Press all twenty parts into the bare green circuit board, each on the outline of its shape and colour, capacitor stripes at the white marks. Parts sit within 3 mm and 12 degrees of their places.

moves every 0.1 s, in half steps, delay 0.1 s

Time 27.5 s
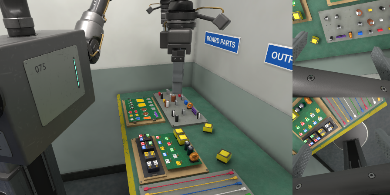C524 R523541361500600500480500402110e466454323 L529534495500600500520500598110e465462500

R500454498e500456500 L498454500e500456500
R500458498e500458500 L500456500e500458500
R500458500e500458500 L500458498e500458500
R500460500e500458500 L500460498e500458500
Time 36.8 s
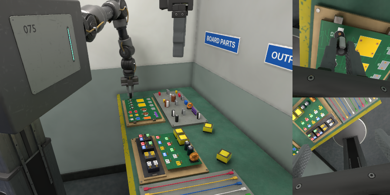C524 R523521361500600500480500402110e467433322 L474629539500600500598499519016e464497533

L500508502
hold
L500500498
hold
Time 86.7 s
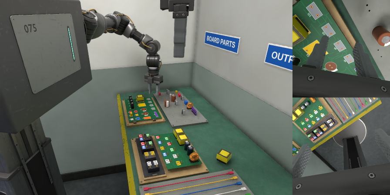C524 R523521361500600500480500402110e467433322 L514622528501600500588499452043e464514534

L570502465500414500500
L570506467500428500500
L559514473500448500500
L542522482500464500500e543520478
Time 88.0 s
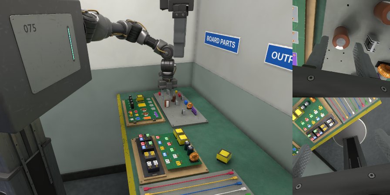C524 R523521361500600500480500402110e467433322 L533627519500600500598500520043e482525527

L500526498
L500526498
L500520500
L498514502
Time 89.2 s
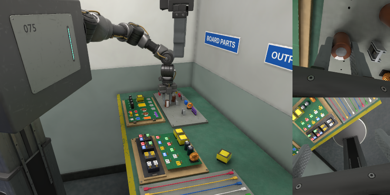C524 R523521361500600500480500402110e467433322 L533635520500600500598500520029e484528525

L500488500
L496476497
L478466485
L457464469
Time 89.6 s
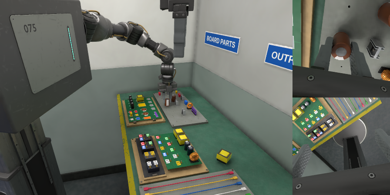C524 R523522361500600500480500402110e467433322 L532631518500600500598500520029e482526527

L432474451
L417488438
L410496431
L410500433
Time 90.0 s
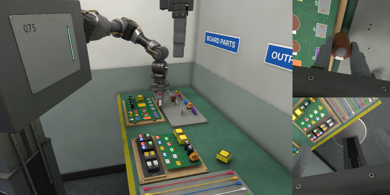C524 R523521361500600500480500402110e467433322 L519627508501600500598499520029e476522530

L419500438
L429500447
L447500461
L461502472
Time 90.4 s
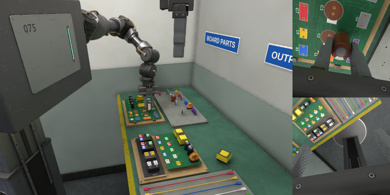C524 R523521361500600500480500402110e467433322 L503627496500600500598500520029e471520532

L478510485
L493514494
L500512498
hold
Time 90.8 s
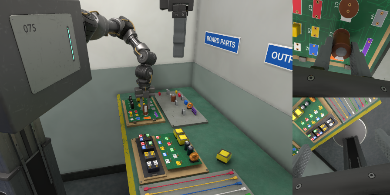C524 R523521361500600500480500402110e467433322 L499629493500600500598500520029e470521532

hold
hold
hold
L500500502502500500500
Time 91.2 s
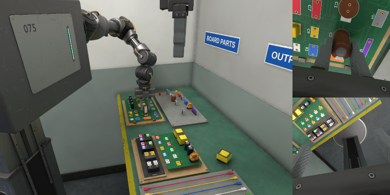C524 R523521361500600500480500402110e467433322 L499630493500600500598500520029e471521532

L500502502504500501500
L500508502
L500512500
L500518500
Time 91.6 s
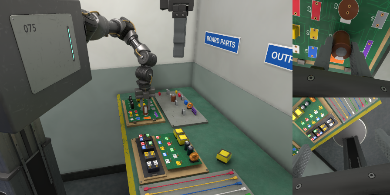C524 R523521361500600500480500402110e467433322 L499631494500600501598500520029e471522532

L500526500
L500536500
L500542500
L500544500
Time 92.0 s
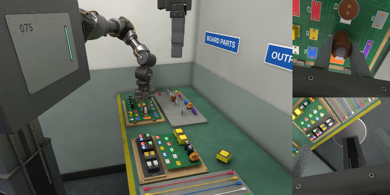C524 R522521360500600500480500402110e467432322 L499631493501600502598498520029e472522531

L500542500
R510502510 L507506506500500502500
hold
L505506505500500500500
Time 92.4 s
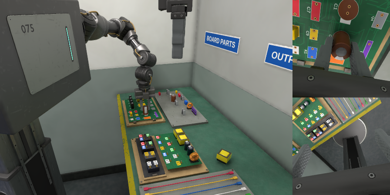C524 R523522361500600500480500402110e467433322 L500631494501600502598499520029e472522532

hold
L500506500
R500500500 L500504502
L500502502
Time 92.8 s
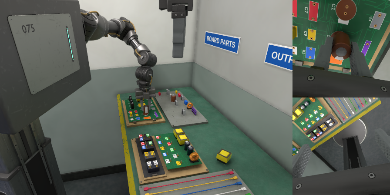C524 R523521360500600500480500402110e467433322 L500631494501600503598498520029e472522531

L500500502
L500498502
L500498500
hold
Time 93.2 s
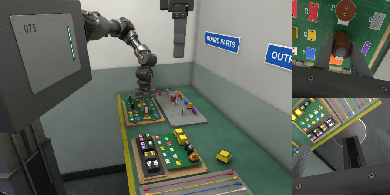C524 R523522361500600500480500402110e467433322 L500631494501600502598499520029e471522532

hold
hold
hold
L496500497498500502500
L493498493
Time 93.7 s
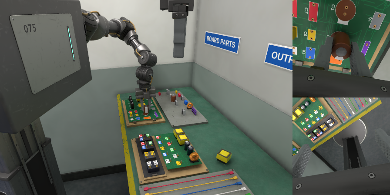C524 R523522361500600500480500402110e467433322 L500631494501600502598499520029e471522532

L495494495
L498492498
hold
hold
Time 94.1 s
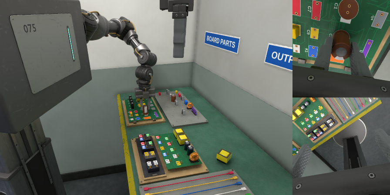C524 R523522361500600500480500402110e467433322 L499630493500600501598500519029e471522532

hold
L500502500
L500504500
L498510500
L498514500
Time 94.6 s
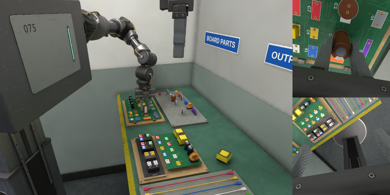C524 R523522361500600500480500402110e467433322 L499630493500600501598500520029e471522532

L500518500
L500526500
L500534502
L500538502
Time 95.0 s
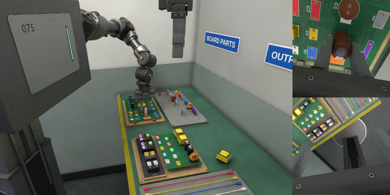C524 R522521360500600500480500402110e467433322 L499632493501600502598499520029e472523531

L500536502
L500530502
L500518502
L500506502
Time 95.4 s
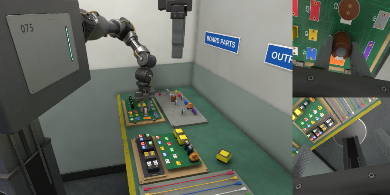C524 R522522360500600500480500402110e467433322 L499632493501600502598499520029e472523531

L500502502
hold
hold
hold
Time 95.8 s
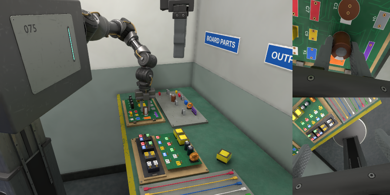C524 R523522361500600500480500402110e467433322 L499632493500600501598500520029e472523531

L500502502500500500510
hold
hold
hold
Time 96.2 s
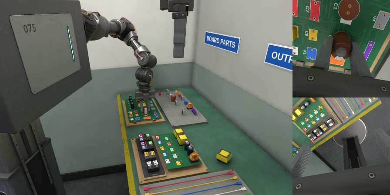C524 R523522361500600500480500402110e467433322 L499632493500600501598500520036e472523531

L498498500
L498488498
L500476498
L504454501
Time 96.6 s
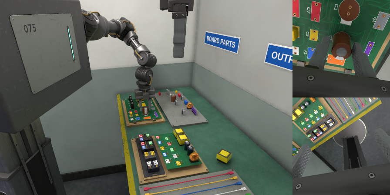C524 R523522361500600500480500402110e467433322 L499631494500600501598500520039e471522532

L511436508500500500491
L538436522
L566452538
L588474549
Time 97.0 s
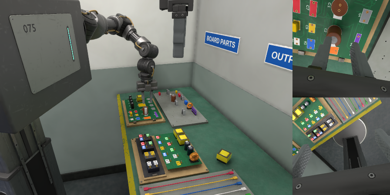C524 R523522361500600500480500402110e467433322 L504619497500600501598499520030e468517533

L597492553
L601500553
L599500555500500500500
L597502555
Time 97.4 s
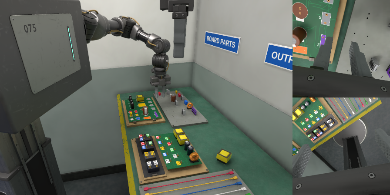C524 R523522361500600500480500402110e467433322 L524617508500600500598500520030e474520531

L595506554e562520468
L590518549
L581532543500500498500
L555546530
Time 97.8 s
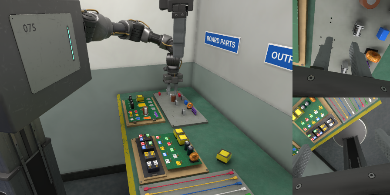C524 R523522361500600500480500402110e467433322 L543619519500600500598500520030e486524525

L531550519
L513542509
L504526503
hold
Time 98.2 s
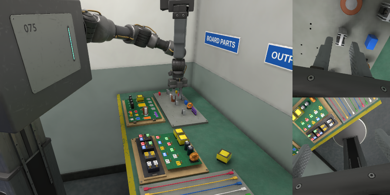C524 R523522361500600500480500402110e467433322 L549628522500600499598500520030e495531518

L500504500
hold
hold
L500510500
L500522502
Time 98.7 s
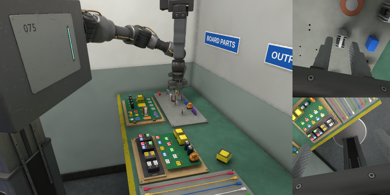C524 R523522361500600500480500402110e467433322 L549629522500600500598500520030e495532517

L498530500
L498530500
L500522498
L500514500
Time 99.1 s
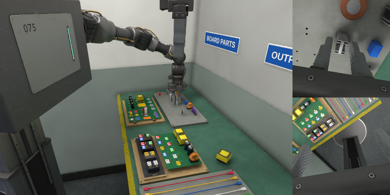C524 R523522361500600500480500402110e467433322 L549635523500600500598500520030e496534516

hold
hold
hold
L500500500500500500470
